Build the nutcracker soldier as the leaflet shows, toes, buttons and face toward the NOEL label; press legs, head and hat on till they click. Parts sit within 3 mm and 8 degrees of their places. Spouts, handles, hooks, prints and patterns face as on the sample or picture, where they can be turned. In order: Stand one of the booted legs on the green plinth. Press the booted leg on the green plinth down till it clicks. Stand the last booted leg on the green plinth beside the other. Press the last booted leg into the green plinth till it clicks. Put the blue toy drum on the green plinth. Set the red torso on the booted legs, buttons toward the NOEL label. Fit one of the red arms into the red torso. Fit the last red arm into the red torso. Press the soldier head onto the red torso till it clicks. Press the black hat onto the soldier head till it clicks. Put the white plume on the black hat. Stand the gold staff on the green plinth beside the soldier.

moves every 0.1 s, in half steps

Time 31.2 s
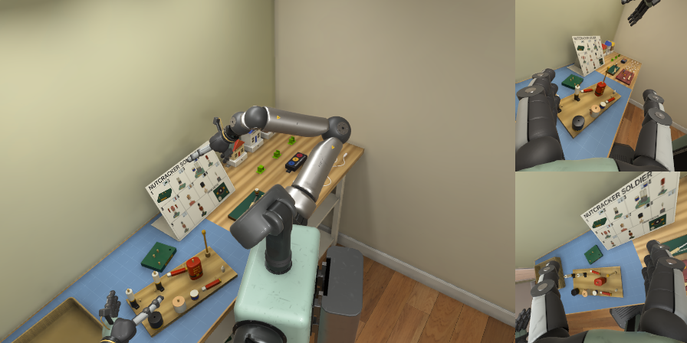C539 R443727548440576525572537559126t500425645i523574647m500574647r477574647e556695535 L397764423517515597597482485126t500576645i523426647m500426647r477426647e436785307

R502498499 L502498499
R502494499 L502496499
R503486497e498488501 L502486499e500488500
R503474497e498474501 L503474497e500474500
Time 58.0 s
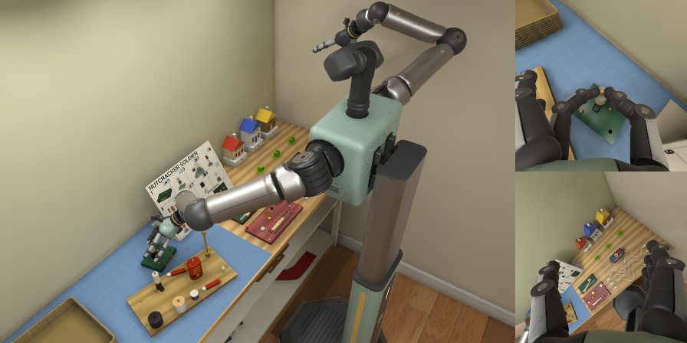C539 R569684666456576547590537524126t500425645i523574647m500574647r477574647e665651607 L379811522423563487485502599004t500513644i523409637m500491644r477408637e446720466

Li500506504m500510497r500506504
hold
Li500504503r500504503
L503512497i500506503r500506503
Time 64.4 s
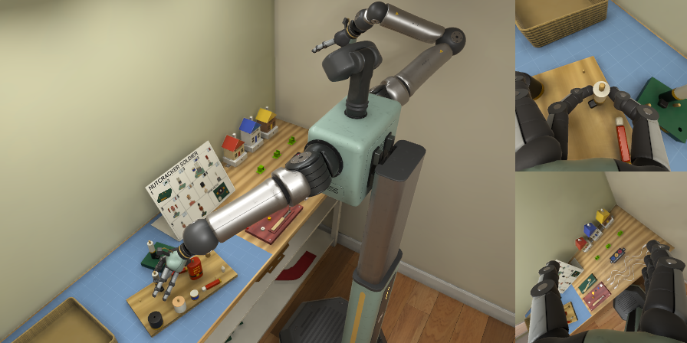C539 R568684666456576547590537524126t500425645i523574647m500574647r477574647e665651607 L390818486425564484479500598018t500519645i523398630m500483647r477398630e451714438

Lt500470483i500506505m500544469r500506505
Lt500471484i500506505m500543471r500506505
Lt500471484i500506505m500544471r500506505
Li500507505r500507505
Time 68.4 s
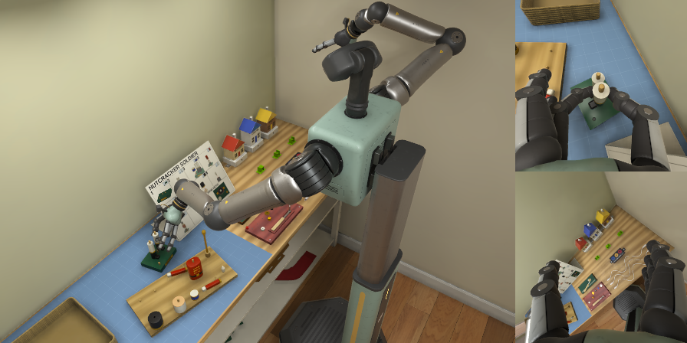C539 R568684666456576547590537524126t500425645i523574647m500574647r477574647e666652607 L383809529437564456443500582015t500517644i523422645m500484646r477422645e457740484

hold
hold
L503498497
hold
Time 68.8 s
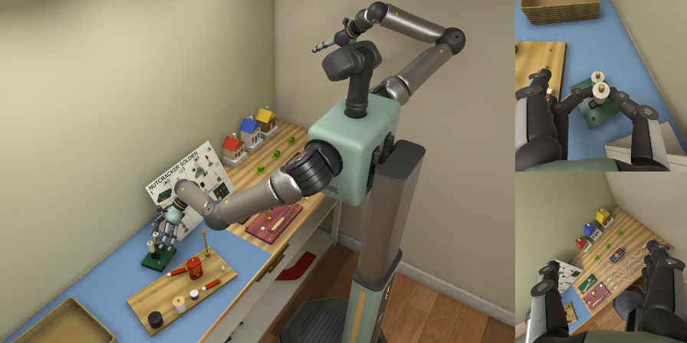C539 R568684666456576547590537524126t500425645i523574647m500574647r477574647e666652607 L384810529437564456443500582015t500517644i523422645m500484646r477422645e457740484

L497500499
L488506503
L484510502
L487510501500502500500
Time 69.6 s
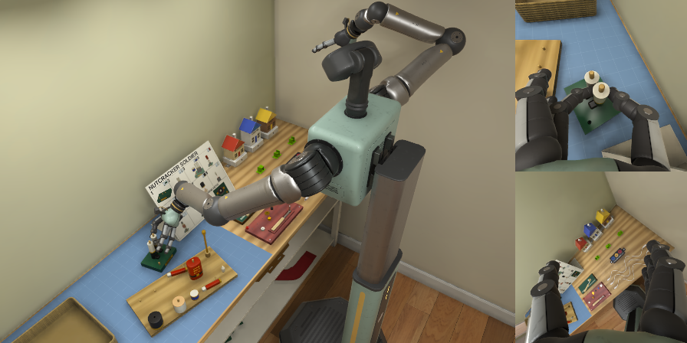C539 R568684666456576547590537524126t500425645i523574647m500574647r477574647e666652607 L381814530436564457444500583015t500517644i523422645m500484646r477422645e456738487

L501506497
hold
hold
hold
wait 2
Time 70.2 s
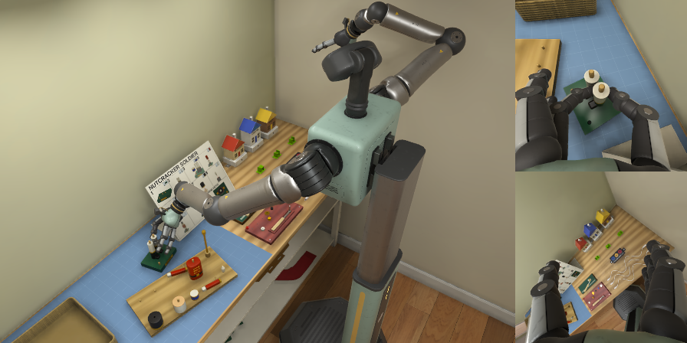C539 R568684666456576547590537524126t500425645i523574647m500574647r477574647e666652607 L381814530436564457444500583015t500517644i523422645m500484646r477422645e456738488

hold
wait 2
L501506497t500474487i500501500m500541474r500501500
L500510496t500482492m500530485
L500506496t500494498m500511496
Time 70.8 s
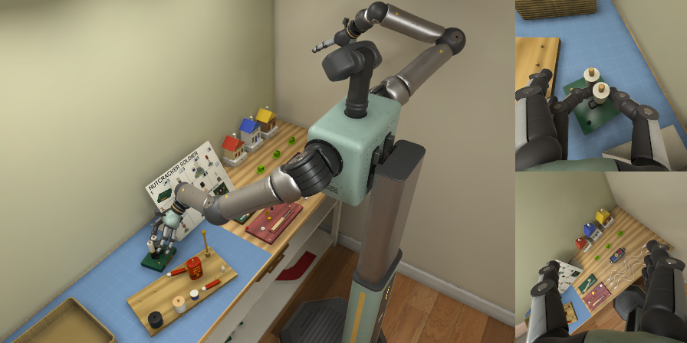C539 R568684666456576547590537524126t500425645i523574647m500574647r477574647e666652607 L381816530436564457444500583016t500517644i523423645m500484646r477423645e456738488

L501502497t500501500i500499500m500501500r500499500
Lm500499500
hold
Lt500500499m500500499
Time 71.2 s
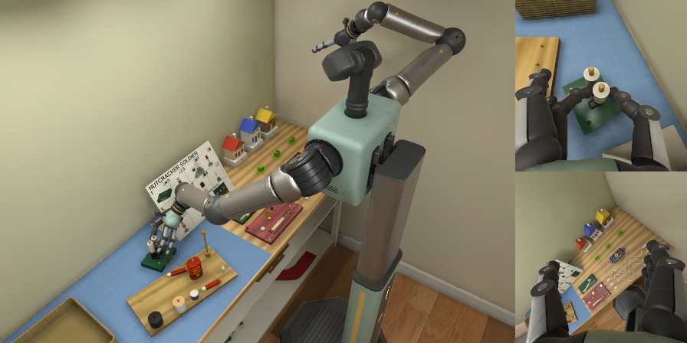C539 R568684666456576547590537524126t500425645i523574647m500574647r477574647e666652607 L381816530436564457444500583020t500519644i523421645m500481646r477421645e456738488

Lt500502500m500498500
Lt500506500i500492496m500495500r500492496
Lt500507500i500486492m500494500r500486492
Lt500504500i500485491m500497500r500482489
L501494497i500487491r500487491
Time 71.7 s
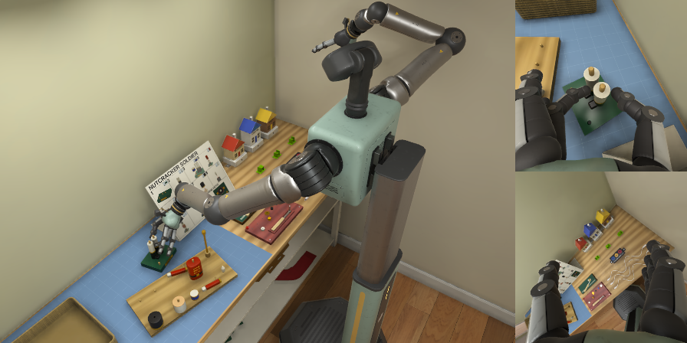C539 R568684666456576547590537524126t500425645i523574647m500574647r477574647e666652607 L381816530436564457444500583030t500525644i523412640m500477646r477412640e456738488

L504480498t500500501i500489492r500490492
L504466498i500492493r500494495
L504462498r500495496
L504468498
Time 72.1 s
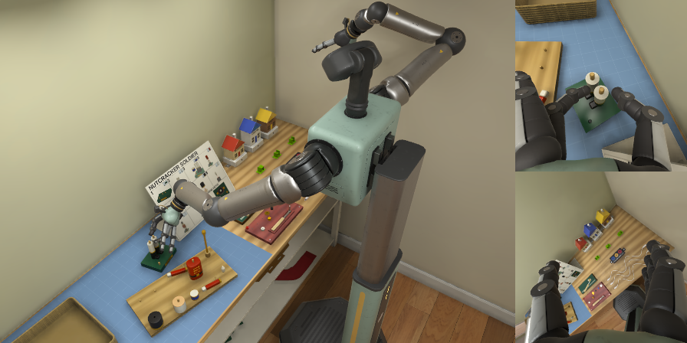C539 R568684666456576547590537524126t500425645i523574647m500574647r477574647e666652607 L381811530436564457444500583031t500525645i523400632m500476646r477398630e456738486

L502480499i500496496
Li500496496
L501498497
Lt500498500m500501500
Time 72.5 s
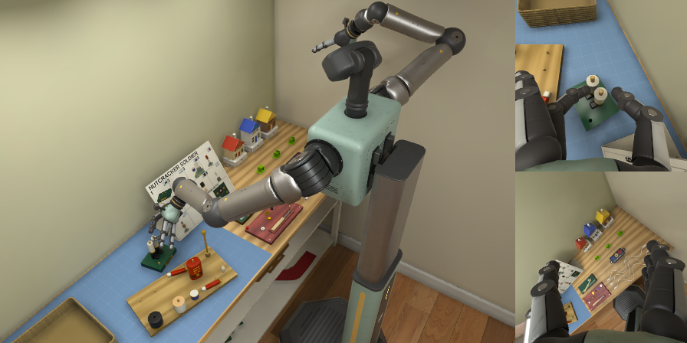C539 R568684666456576547590537524126t500425645i523574647m500574647r477574647e666652607 L381808530436564457444500583031t500525645i523402633m500476646r477397629e456738485

Lt500494500m500505500
Lt500491500m500508500
Lt500495500m500511500
Lt500494500m500505500
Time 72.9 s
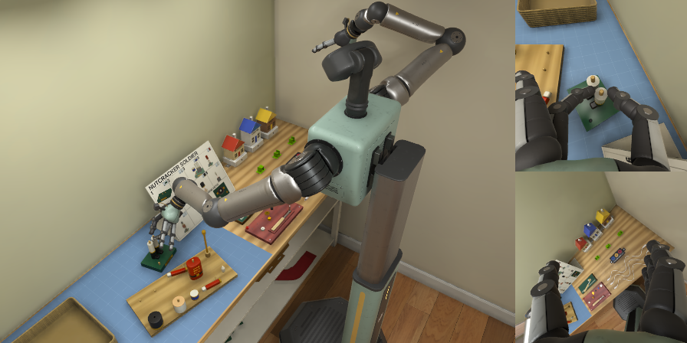C539 R568684666456576547590537524126t500425645i523574647m500574647r477574647e666652607 L381808530436564457444500583016t500518645i523402633m500485647r477397629e456738485

Lt500495500m500505500
Lt500496499i500496496m500503499
Lt500494498i500498498m500509497r500503502
Lt500499500i500495496m500500501r500500499
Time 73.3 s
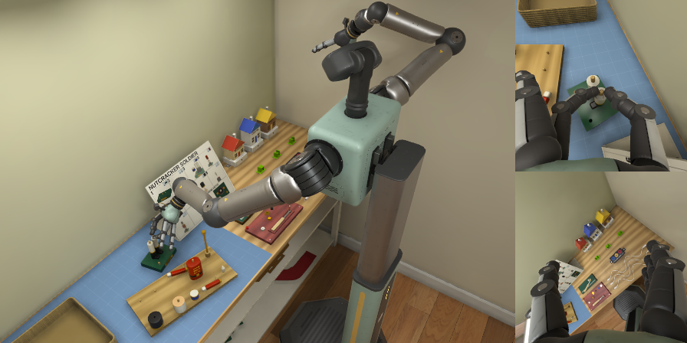C539 R568684666456576547590537524126t500425645i523574647m500574647r477574647e666652607 L381808530436564457444500583005t500513644i523403634m500491645r477399631e456738485

L501506497t500497499i500496496m500503499r500500499
L501512497t500495498i500499499m500507497r500504503
L501516497i500503503m500507497
L501516497t500496499i500504503m500505498r500505504
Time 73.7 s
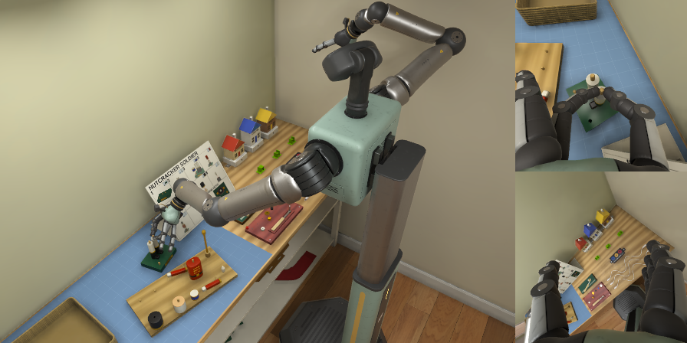C539 R568684666456576547590537524126t500425645i523574647m500574647r477574647e666651607 L381810530436563457444500583003t500512644i523404635m500491645r477402632e456738486

L502520495t500495498i500504503m500506498r500506505
L502522495t500494498i500505503m500508497r500507505
L502522495t500493498i500506504m500509497r500507504
Li500506504r500507504
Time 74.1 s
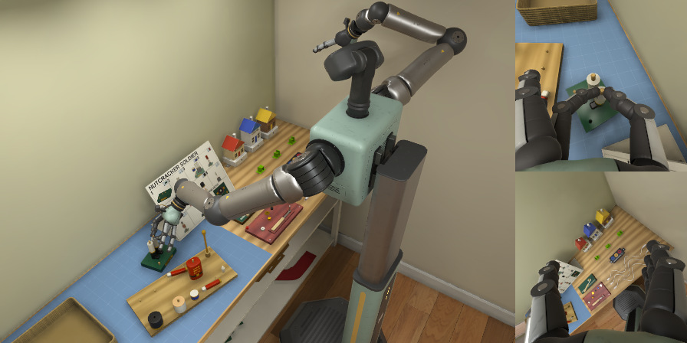C539 R569684666456576547590537524126t500425645i523574647m500574647r477574647e665651607 L381810530436563456444500583003t500512644i523410639m500491644r477411638e456738487

Li500507504r500507504
hold
Lr500505503
L501514497i500504502r500505503
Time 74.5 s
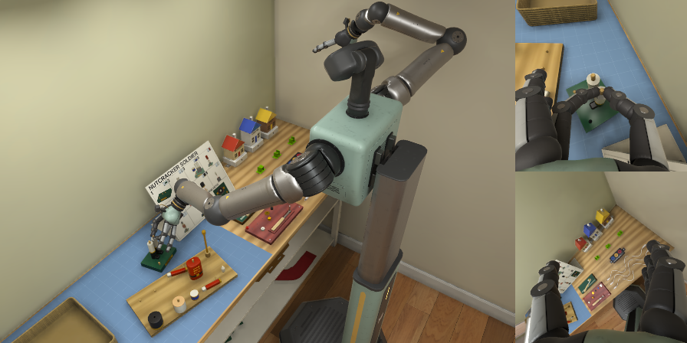C539 R569684666456576547590537524126t500425645i523574647m500574647r477574647e665651607 L381810530436563456444500583003t500512644i523416643m500491644r477417642e456738487

L501508497t500495498m500507498r500503502
L501502497t500498499i500501500m500503499r500499500
L501496497501500497500t500501500i500498499m500500499r500497498
L501482497m500500499
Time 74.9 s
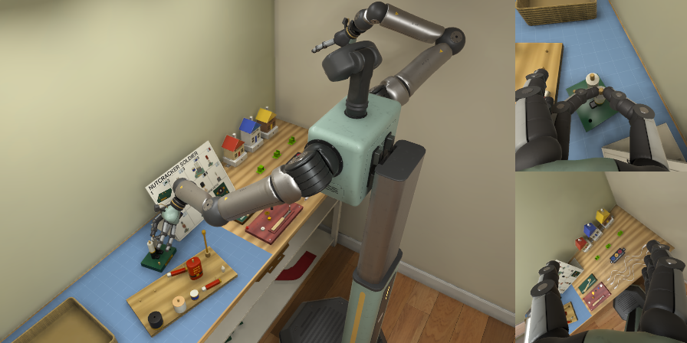C539 R568684666456576547590537524126t500425645i523574647m500574647r477574647e665651607 L381810530437564456444501583005t500512644i523417643m500489645r477417642e456738487

L503470497t500502500m500500499
L503466497t500502500m500500499
L503474497t500505500i500494496m500496501r500493496
L501486497t500505501i500488492m500494502r500490494
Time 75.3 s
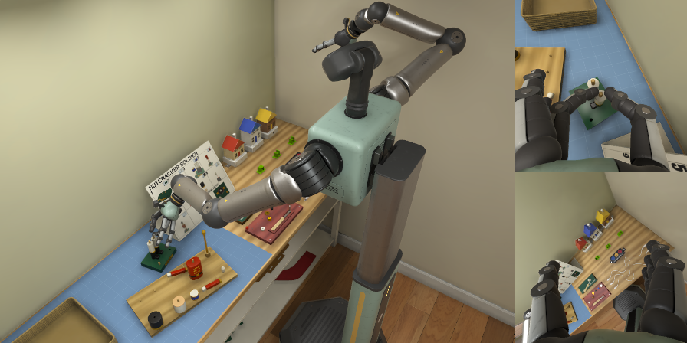C539 R568684666456576547590537524126t500425645i523574647m500574647r477574647e666652607 L381804530436564457444500583009t500515644i523413641m500488644r477413640e456738485

Lt500505501i500487491r500490493
Li500489492m500496502r500491494
Li500492494r500493495
L503498497t500502500i500494496m500497501
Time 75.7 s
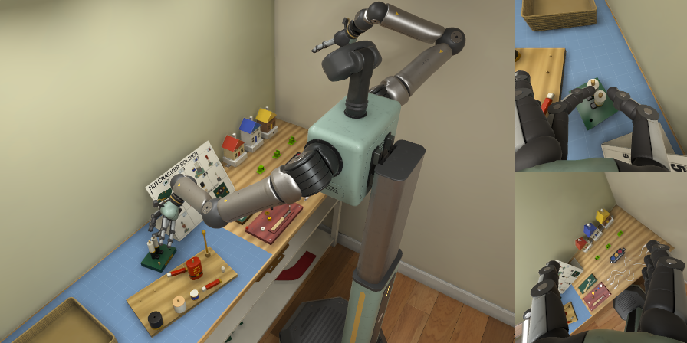C539 R568684666456576547590537524126t500425645i523574647m500574647r477574647e665651607 L381804530437564457444500583017t500519645i523400631m500483647r477402632e455738485

L510496483500504500500t500505500m500494500r500495496e505510474
L516494465501506497500t500509500i500499499m500491500
L525490444501510497500t500511500m500490500
L531486429501514497500i500498498
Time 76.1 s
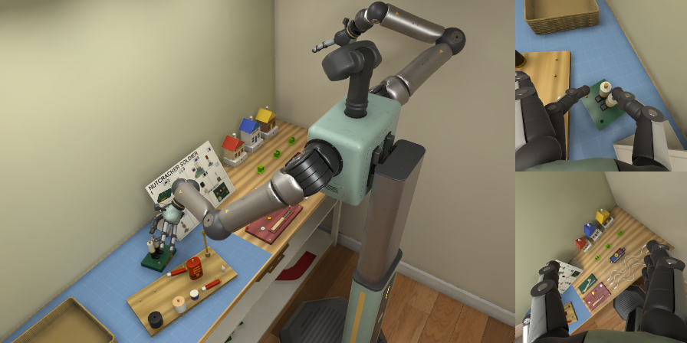C539 R568684667456576547590537524126t500425645i523574647m500574647r477574647e666652607 L385802522435565461449501586035t500527645i523399631m500474647r477398629e457741475

L538486413501518497500
L542484407501520497500m500498500
L547486405501520497500
L549494408501520497500
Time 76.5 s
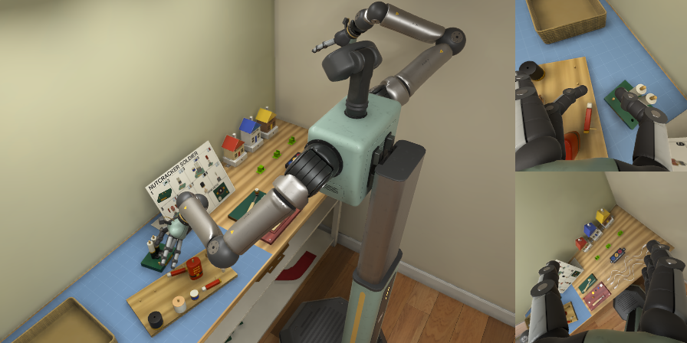C539 R568684666456576547590537524126t500425645i523574647m500574647r477574647e666651607 L394800502431567472463501593041t500531645i523399631m500471647r477398629e463743449

L554506415501520497500e509438381
L561518423500520496500e502414391
L564530435500518496500
L565540443501516497500
